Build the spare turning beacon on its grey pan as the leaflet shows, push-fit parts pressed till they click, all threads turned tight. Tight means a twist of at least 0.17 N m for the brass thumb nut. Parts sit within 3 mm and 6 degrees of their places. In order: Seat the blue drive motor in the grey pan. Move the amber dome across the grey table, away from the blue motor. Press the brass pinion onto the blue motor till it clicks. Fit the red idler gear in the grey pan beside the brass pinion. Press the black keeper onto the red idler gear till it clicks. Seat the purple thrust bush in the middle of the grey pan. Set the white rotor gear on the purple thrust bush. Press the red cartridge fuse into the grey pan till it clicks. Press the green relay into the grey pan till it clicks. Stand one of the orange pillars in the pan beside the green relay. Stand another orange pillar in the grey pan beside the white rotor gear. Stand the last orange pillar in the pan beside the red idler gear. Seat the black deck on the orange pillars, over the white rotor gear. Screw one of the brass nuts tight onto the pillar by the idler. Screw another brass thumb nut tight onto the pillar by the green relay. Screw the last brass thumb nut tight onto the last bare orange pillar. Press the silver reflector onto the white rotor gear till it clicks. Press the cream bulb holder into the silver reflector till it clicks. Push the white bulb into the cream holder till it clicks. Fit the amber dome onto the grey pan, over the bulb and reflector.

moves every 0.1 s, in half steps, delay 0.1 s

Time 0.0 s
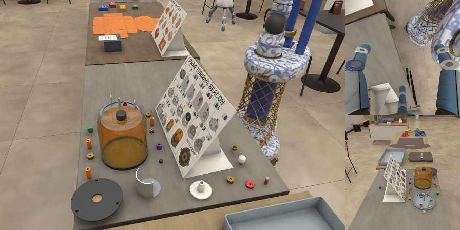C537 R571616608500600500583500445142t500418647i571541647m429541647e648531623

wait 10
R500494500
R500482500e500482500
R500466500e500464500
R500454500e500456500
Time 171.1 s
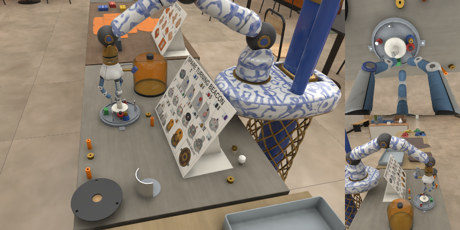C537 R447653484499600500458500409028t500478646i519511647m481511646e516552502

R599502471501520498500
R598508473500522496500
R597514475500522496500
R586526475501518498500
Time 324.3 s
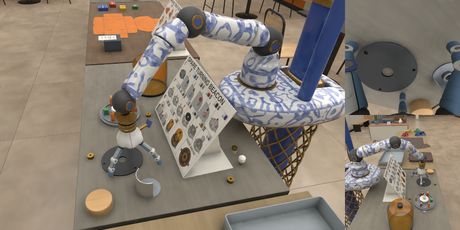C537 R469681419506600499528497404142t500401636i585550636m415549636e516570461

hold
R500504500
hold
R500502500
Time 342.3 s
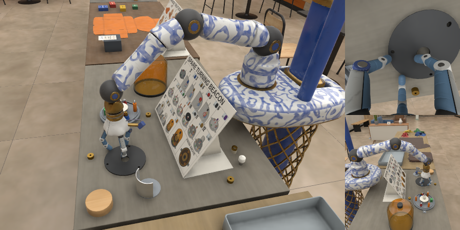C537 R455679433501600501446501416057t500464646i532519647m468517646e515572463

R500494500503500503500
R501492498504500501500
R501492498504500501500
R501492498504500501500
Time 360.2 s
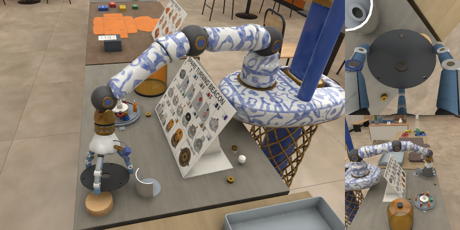C537 R450667391494596471409483462142t500417646i570538647m428539645e518580451

R499436555506488502500
R497446570507484503500
R498460580507480503500
R497470587508478501500
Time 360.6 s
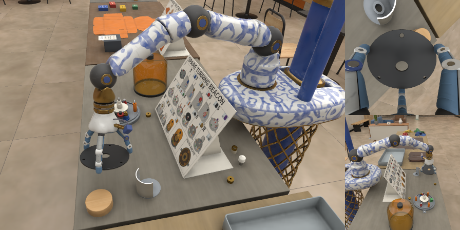C537 R450654402495596474413483453142t500418646i570538646m428539645e519566458

R497480588510478502500
R495490588510478502500
R496496590510478502500
R496498590507478503500
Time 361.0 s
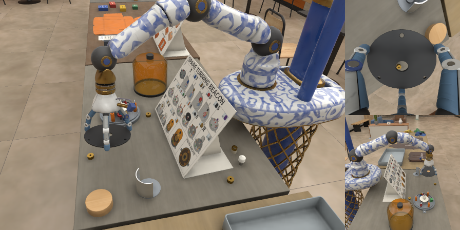C537 R449650421497598480423485438142t500418646i570538646m428539645e519558468

R498500591507478503500
R496502590508478501500
R496502590511478500500
R496502590510478502500
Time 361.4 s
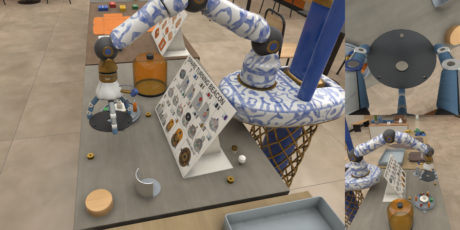C537 R449650441498599485435488425142t500418646i570538646m428539645e518554477

R497500588508478501500
R499502589509478499500
R496502590509478499500
R496502590509478499500
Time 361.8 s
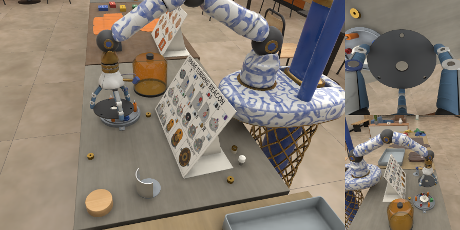C537 R448650461500600492448493415142t500418646i570538646m428539645e518552486

R496502590507478498500t499518504i487489504m514489505
R497504588507478498500
R498516578506480500500
R498528563506484500500
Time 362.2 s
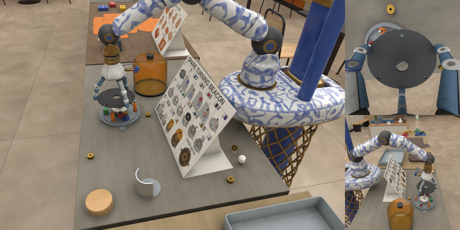C537 R447651480502600497463498407142t500418646i571539646m428540645e518553494

R499538538
R500540513
R502532501
R500516500
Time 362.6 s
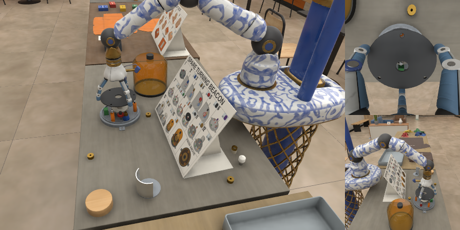C537 R447659489502600500470500405142t500418646i571539646m428540645e516557498

R500506500
hold
hold
hold
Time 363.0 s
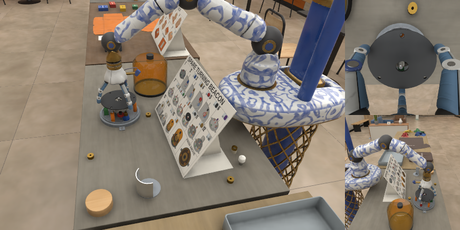C537 R447661489502600500470501405142t500418646i571539646m428540645e516558498

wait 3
R499502502
R500506504
R502506505
R500506504
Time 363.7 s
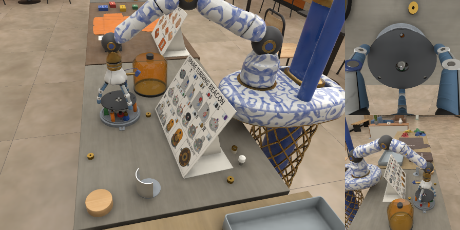C537 R447662490502600500470500405142t500418646i571539646m428540645e516558498

R501504503
R500504500
R500502500
R500502500
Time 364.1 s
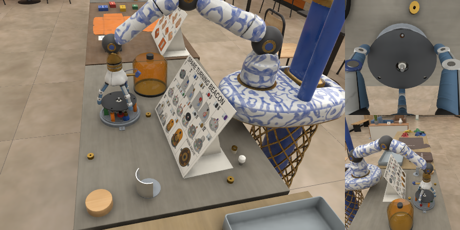C537 R447663490502600500470500405142t500418646i571539646m428540645e515559498

R500504500
hold
R500504500t500517505i487490505m513488505
hold
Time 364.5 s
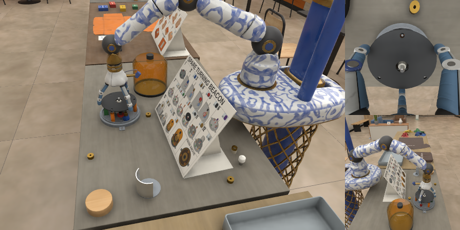C537 R447664490502600500470501405142t500418646i571539646m428540645e515559498

hold
hold
hold
R500502500
R502506501
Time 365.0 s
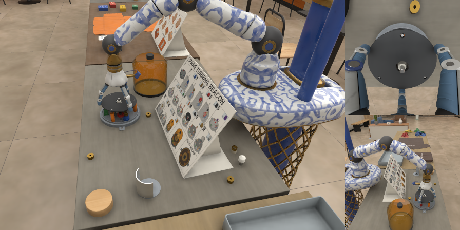C537 R447664490502600500470501405142t500419646i571539647m428540645e515560498

R502508501
R500510500
R500512500
R500512500
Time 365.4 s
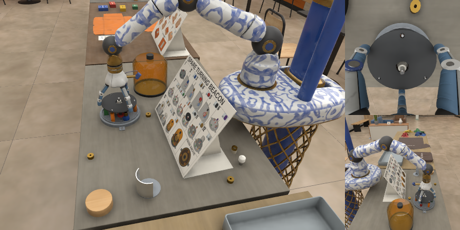C537 R447665490501600500470501405142t500419646i571539647m427539645e515560498

R502512501
R502512501m515492505
R501512498t500524506i482488504m522488506
hold
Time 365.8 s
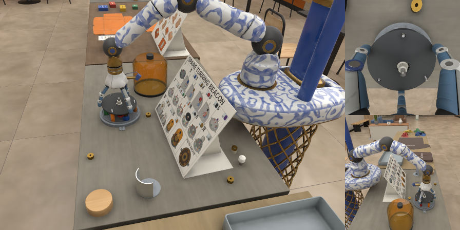C537 R447667491501600501470501405142t500420647i569537647m428538646e514561498

R503512497i484490503m522486505
R502516494t499521504m522484505
Rt499521504i486493503m521484505
R504514495t500517504i478491504m527486506
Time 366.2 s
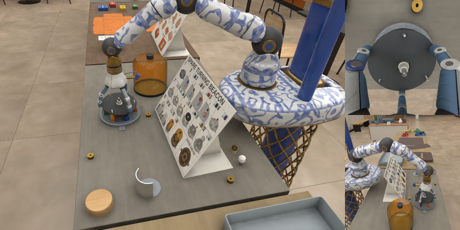C537 R447667491503600500470501405139t500422648i566534648m429539646e514562498

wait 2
R504508495t500509503i489495503m514492505
R504502495t500501500i499500500m501499500
R504500495t500499500i502501500m499500500
R502502494501498503500i503502500
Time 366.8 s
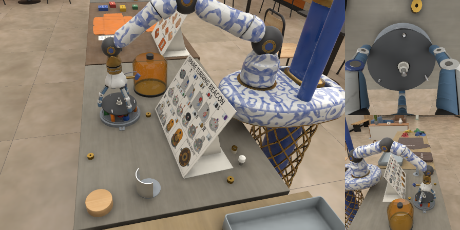C537 R447667491503600500470501405140t500420647i564534648m428539645e514562498

R501502496t500499501i503502500m500501501
Rt500499500i503502500m499501501
Rt500494496i509507495m495504497
R501500498t500488491i515512490m492507493
